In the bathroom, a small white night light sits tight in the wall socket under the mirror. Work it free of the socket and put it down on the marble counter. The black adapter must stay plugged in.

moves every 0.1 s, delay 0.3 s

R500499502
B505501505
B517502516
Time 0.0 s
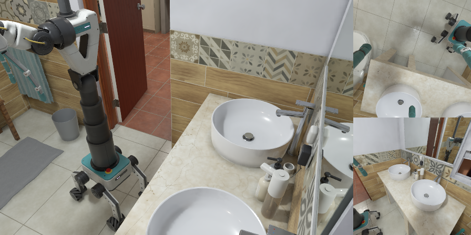C538 R380615422501600500560499580175t500404700i583548700m417548700e308565471

B532504530
B545506542
B552508549
B552508549
B546507543
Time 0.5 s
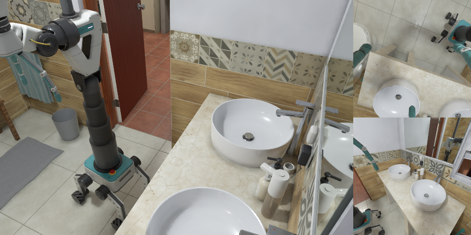C538 R403615416501600501553499585175t500404700i583548700m417548700e328564459

B534505532
B519503518
hold
hold
hold
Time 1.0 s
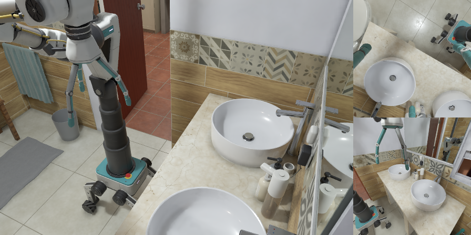C538 R446615412499600501541500591175t500404700i583548700m417548700e364564444

hold
hold
R501498503
hold
hold
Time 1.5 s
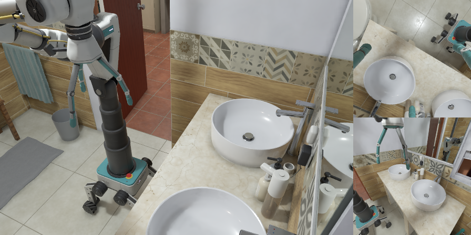C538 R445615411500600501541499591175t500404700i583548700m417548700e364565444

hold
hold
R503502500498497498500t500506500i495497500m505497500
R508506499497494495500t500512500i490494500m510494500
R515512497495490491500t500512500i490494500m510494500
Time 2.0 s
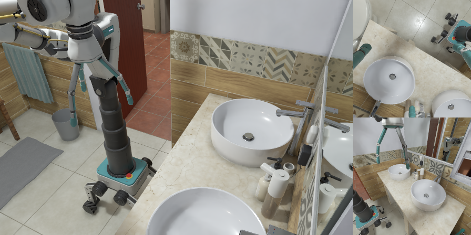C538 R445615412500600501541499591175t500404700i583548700m417548700e364565444

R520516495493487487500t500511500i491495500m509495500
R523518495492485485500t500511500i490495500m510495500
R525519495492483484500t500511500i490495500m510495500
R526518496492483484500t500511500i491495500m509495500
R527518497492483485500t500511500i491494500m509494500
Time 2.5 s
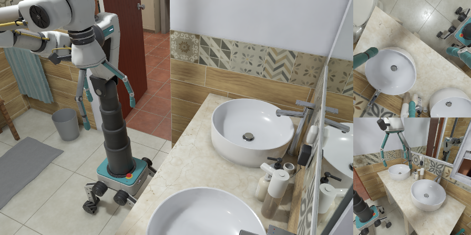C538 R452620409514599495528501596145t500422700i569540700m431540700e360572441

R527517497492483485500t500511500i491494500m509494500
R528517497493483484500t500511500i490494500m510494500
R528516497493484484500t500510500i490494500m510494500
R528517497493484484500t500508500i490494500m510494500e500563484
R529517498493484484500t500501500i499500500m501500500e495546492
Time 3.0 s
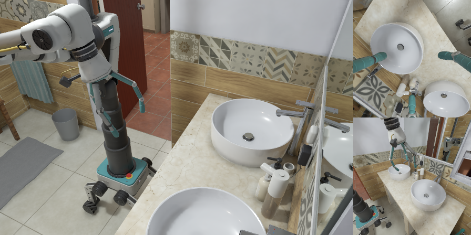C538 R465627407537592490505508600110t500440700i553531700m447531700e356589434

R531517498493484484500t500504500i495497500m505497500e492525499
R532517498492484484500t500500499i501501500m499501500
R532518497492485483500
R532520497492486483500t500499500
R532521497492486482500
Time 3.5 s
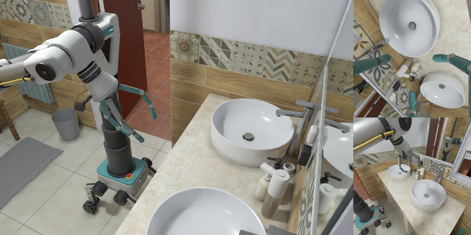C538 R479635406560580494484519597091t500448700i545526700m455526700e354606431

R534522498491486482500
R536523499491487482500
R538524501490488482500
R540525503489489481500
R543524505488491481500
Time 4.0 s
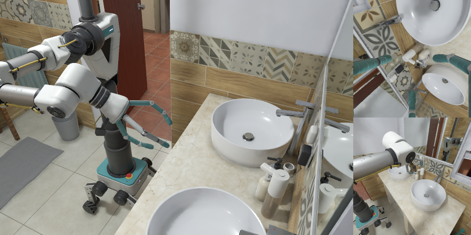C538 R494643405578562500471536589094t500447700i546527700m454527700e353609431

R545524508488492481500
R548523511487494482500
R550521513486495482500
R554520516485497484500
R558521519484499485500
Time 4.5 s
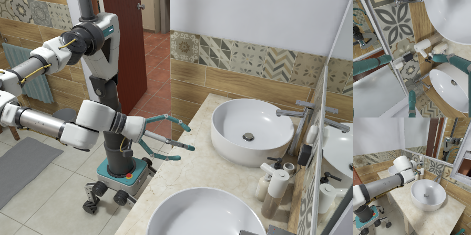C538 R513652407592539505472557577094t500447700i546527700m454527700e360619427

R562519522484500487500
R563517523484502488500
R563513524483504489500
R563512526483505491500
R564510526483506493500
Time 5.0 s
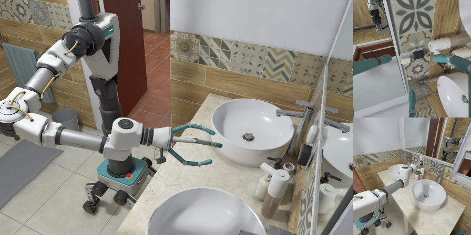C538 R538660415598520502484576562094t500447700i546527700m454527700e377641425

R564509526483506495500
R565508527483507496500e565540523
R564507527483509498500e567534526
R564507528483510499500e569529530
R564505528482511500500
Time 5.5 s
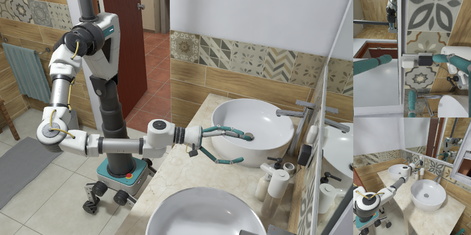C538 R565664424599508490496590543094t500447700i546527700m454527700e403662432

R564504528482512501500
R564502529482513502500
R559500530483513502500
R551498529485513502500
R540496526487511502500
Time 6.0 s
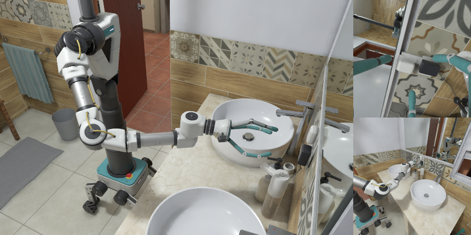C538 R592667434596504473502598519094t500447700i546527700m454527700e432671446

R529496521490509502500
R518495514493506502500
R508497508497503501500
hold
hold
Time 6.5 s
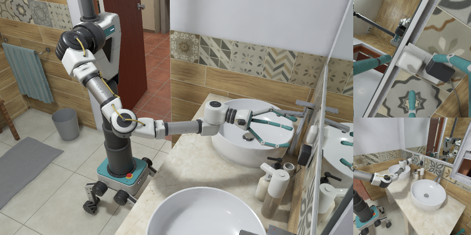C538 R609666443591500459500600501094t500447700i546527700m454527700e453671461

hold
hold
hold
R499498503
R499497503
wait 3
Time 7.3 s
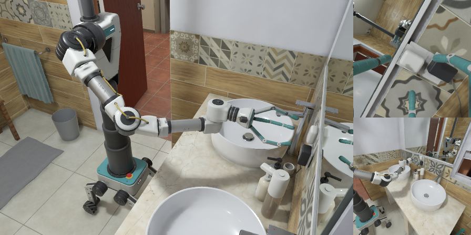C538 R609666444591500458500600500094t500447700i546527700m454527700e454671462

R508501498
R517503493
R527505488
R532505485
R531503487
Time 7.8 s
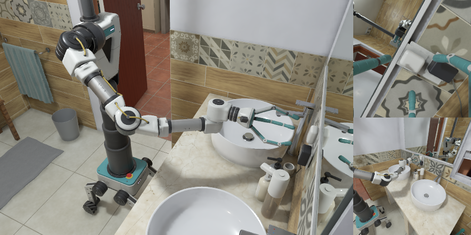C538 R611666443591500458500600500094t500447700i546527700m454527700e456670463

R525501489t500503500i498499500m502499500
R518500493t500505500i496498500m504498500
R511498495t500505500
R505498497t500505500i496497500m504497500
Rt500505500i496497500m504497500
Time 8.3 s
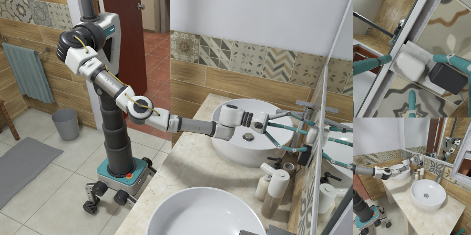C538 R624669437591500458500600500090t500450700i545526700m455526700e468662472

R499498501t500505500i496497500m504497500
Rt500505500i496498500m504498500
Rt500499500i495498500m505498500
Rt500499500i495498500m505498500
Ri495497500m505497500
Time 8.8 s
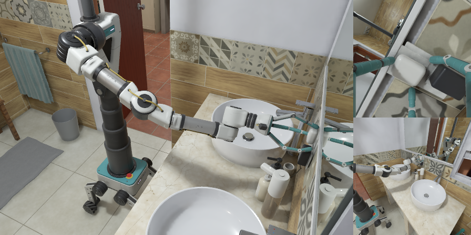C538 R625668436591500458500600500077t500456700i539522700m461522700e470660473

Ri496497500m504497500
Ri495497500m505497500
Ri495497500m505497500
R498497503i495497500m505497500
Ri495497500m505497500
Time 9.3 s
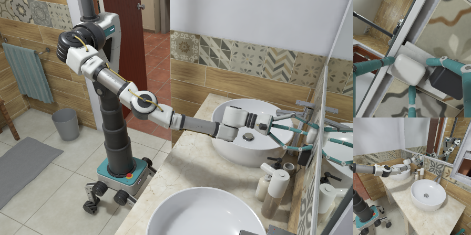C538 R625669436591500458500600500067t500454700i532518700m468518700e470660473

Ri495497500m501500500
Rt500507499i491495498m509495498
Rt500521496i475486491m526485491
Rt500534492i460477483m541476483
Rt500536491i456476480m545475480
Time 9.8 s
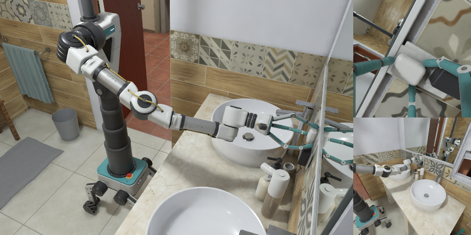C538 R625669436591500458500600500060t500455700i527515700m471516700e470660473

R497498507499504500500m544478480
R498499514499511500500t500532492i456479480m545480481
hold
R494499507500499500500i455479480m545481481
R490498498500488500500i454481480
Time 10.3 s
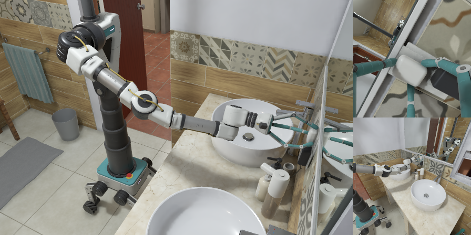C538 R626668437589500454500600500052t500461698i526512699m474512699e471660476

R487498491499480500500
R488498493499486500500
R493499502500499500500t500529493i454480480m547481480
R497499512500512500500m549481478
R500499519500519500500
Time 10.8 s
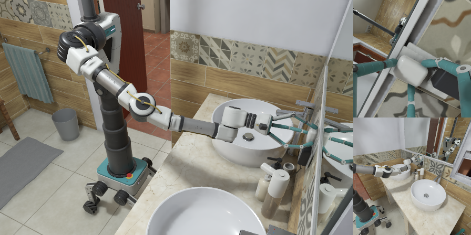C538 R625667436594499465500600500051t500463698i525513699m473513700e467659468

hold
R494499507500501500500i453480479m547482480
R490499498499488500500i451480478
R486498491499481499500
R488499493499486500500
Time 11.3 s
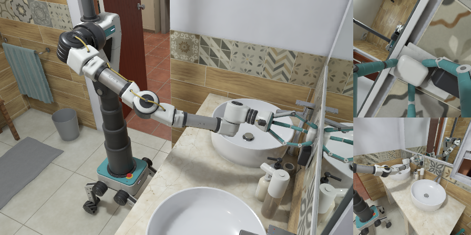C538 R625667437587500452500600500051t500463698i527513700m474513699e471661477

R493499502500499500500t500526493m548483480
R497499512500512500500
R500500519500519500500i454480479m550483478
Ri455481480m551482477
R495500507500501500500
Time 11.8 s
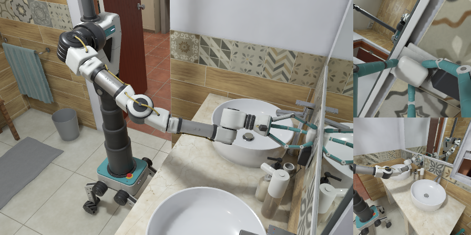C538 R625667437592500461500600500051t500464698i525514699m473514700e467661470

R490499498499489500500t500525494i453482480m548483480
R486499491499481500500i451481478m547484480
R488500493t500524494i449480477
R493499502500499500500
R498500512500512500500i452480478m549484479
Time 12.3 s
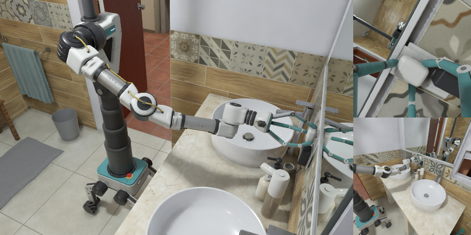C538 R624667437592500460500600500051t500464698i526514699m474515699e467662470

R501500519500519500500i454482480
Rt500523494m550484478
R495500507499501500500i453483480m552483477
R492500500499492500500
Rt500522495i452483479m548485480
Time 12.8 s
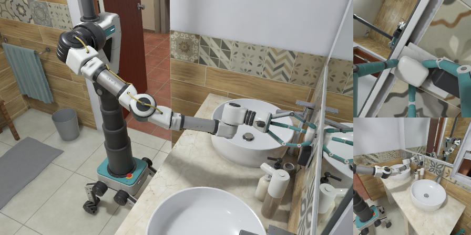C538 R624667438587500451500600500051t500464698i526515699m474515699e470663477

Ri450482478
R495500503500498501500
hold
Rt500521495i452483479m549486479
hold
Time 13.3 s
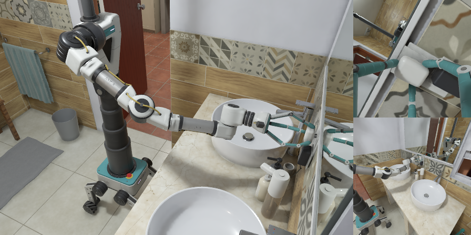C538 R623667438591499458501600500051t500464698i526515699m474515699e467663472

R496500503499499500500
R492499498499493500500t500520496i451483479
R490499494500488500500
R492499499500495500500
R496499507500506501500t500519496i450483478m550487479
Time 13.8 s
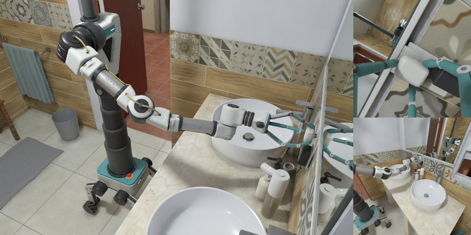C538 R623667437592499460501600500051t500464698i526515699m474515699e466663470

R501500516500517501500
R504500518500519501500t500518496i451484479
R500500511500508501500
R495500501500496500500
R493500495500491500500t500516497i450485479
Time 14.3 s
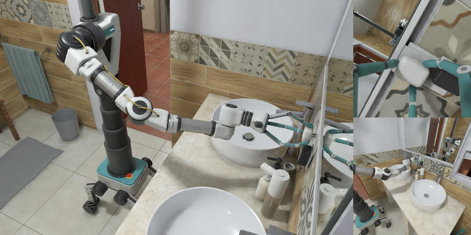C538 R622667439588500453500600500052t500465698i526516699m474517699e467665474

hold
hold
Rt500515497i449485479
hold
Ri449486478
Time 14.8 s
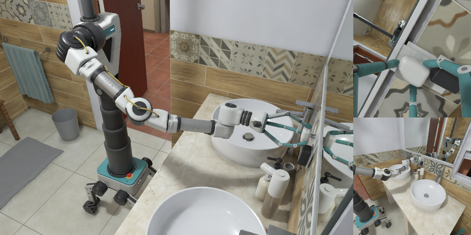C538 R621668438591500458500600500052t500465698i527516699m475517699e465666471

R496497503t500513498i451488480m547486481
R491497505t500511498i453489481m545487482
R483497509i454489482m544487483
R474497514i456489483m543488484
R462496519500500501500t500510499i456489484
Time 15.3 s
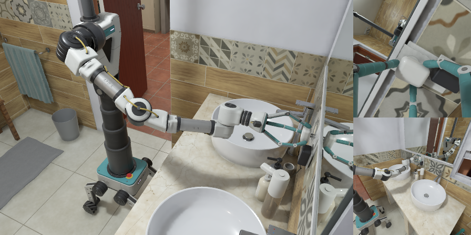C538 R620668439591500458500600500052t500465698i526517699m474517699e464666470

R451494525501500504500i457489484m542488485
R442495528503500507500
R439498530505500511500m541488485
R438504530506500514500t500509498i458489484
R439510529507500516500
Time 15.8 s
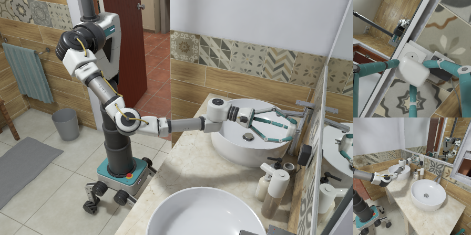C538 R604666446591504458497600502052t500465698i526517699m474517699e450674461

R440517527508500517500
R442522524508500518500i458489485
R444528521509501519500
R448533518509501520500
R452539515509501521500
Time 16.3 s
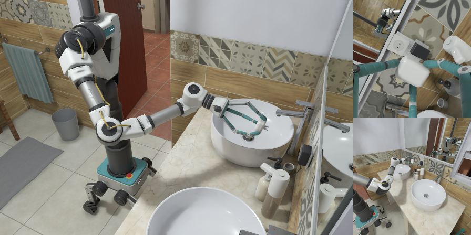C538 R578673457587527460475596512052t500465698i526517699m474517699e435676451

R456544512509500521500
R460547510510500521500
R462550508510500521500
R465552507510500520500m540488486
R468554505509500519500
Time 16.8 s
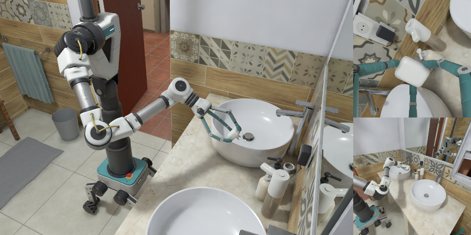C538 R558692462575556465449583523052t500465698i526517699m474517699e426676447

R473557505508500518500
R478560503508501517500
R484562502507501516500
R490563500506500514500
R495561499505500511500
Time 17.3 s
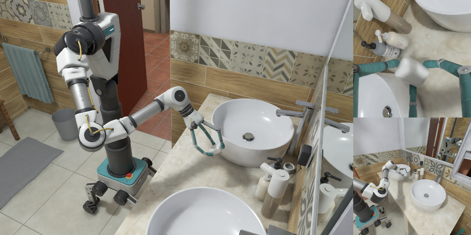C538 R544717464557578474429562532052t500465698i526517699m474517699e422677446

R499557499
R501550499502500503500
R502541499t501509499
R503530499t501509499
R502522499
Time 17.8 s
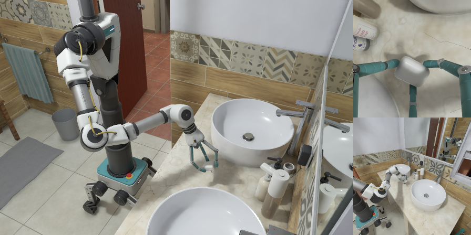C538 R541743464544587479421549536052t500465698i526517699m474517699e422681450

R502513500t501509498
Rt501509498
Rt501509498
R500499501
hold
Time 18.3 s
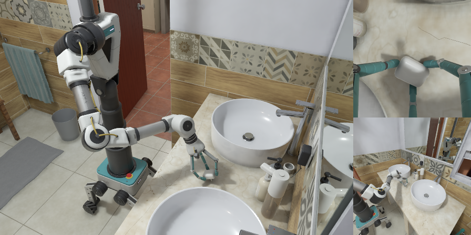C538 R542753463544587480421549536052t500465698i526517699m474517699e423684452

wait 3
R500499500t501509499
Rt501509499
hold
Rt501509498
Rt501509498
Rt501509498
Rt501509498
R500500501t501509498
R500502501t501509499
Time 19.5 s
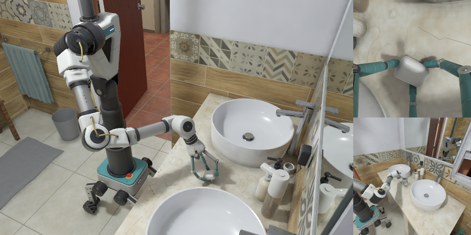C538 R542753463544587480421549537052t500465698i526517699m474517699e423684452

R500504501t501509499
R499506501t501509499
R499506501t501509498
R499506501t501509498
R500506501t501509498
R500499501
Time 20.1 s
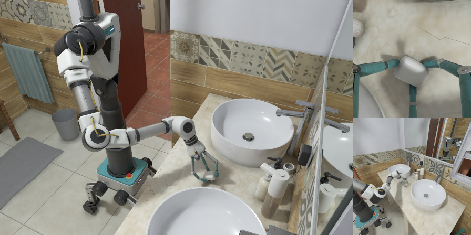C538 R543755463544587479421549537052t500465699i526517699m474517699e423684453

Rt501509499
R500498501t501509499
Rt501509499
Rt501509498
Rt501509498
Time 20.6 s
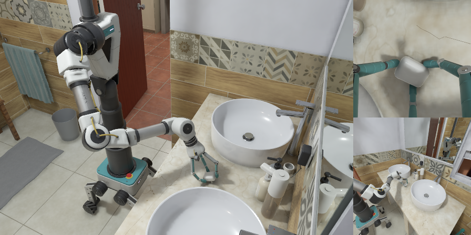C538 R543756463544587480421549537052t500465698i526517699m474517699e423685453

Rt501509498i460487485m537486486
Rt500504499i480494495m519494495
Rt500500501i500500501m500501500
Rt500499500i501501500m500501500
Rt500499500i501501500m499501500
Rt500498500i501501500m499501500
